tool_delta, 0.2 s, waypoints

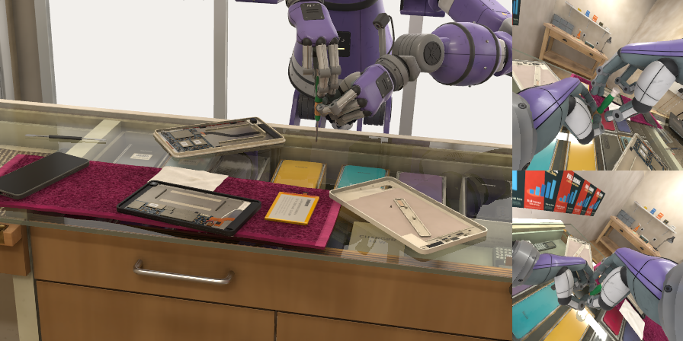R 118 404 1309, 5 99 -11, 15 -12 -98, 36, tips 15 21 124, 24 72 125, 6 72 125, -10 40 65. L 108 445 1312, -89 45 2, 2 0 100, 0, tips 17 -37 106, 18 -59 108, 6 -45 63, -10 -43 55. Camera 538, 1 39 92, 100 -2 0

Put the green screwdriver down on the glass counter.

R491501471499500500501t500500500i500499500m500501500r500500501 L500500500500500500501t500495498i501503499m500500500r500500500
